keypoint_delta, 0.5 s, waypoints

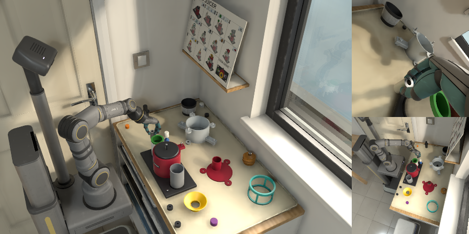R -118 1086 1253, 0 100 0, 96 -1 28, 15, tips 13 25 104, 18 53 106, 4 51 105. Base. Camera 1177, 0 62 78, 100 0 0

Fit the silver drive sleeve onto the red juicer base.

R536394433512500503485500496t502516495i499487496m500495498 B500500500
